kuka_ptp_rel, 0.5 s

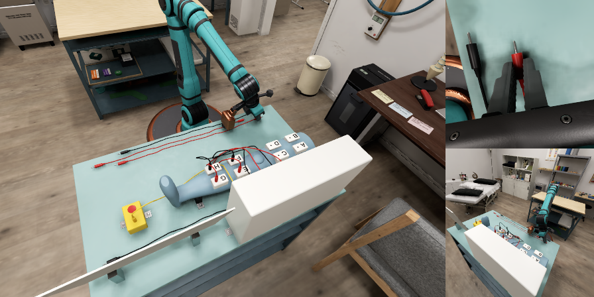R joints 6 -19 129 27 67 91, 473 51 870, 13 40 -91, 95 -30 0, 10. Base. Camera 899 -668 1651, -40 47 -79, 69 72 7

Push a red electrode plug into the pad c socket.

PTP_REL {A1 -4.46, A2 -4.30, A3 -8.52, A4 -13.67, A5 8.87, A6 4.81}
GRIP(0.1)
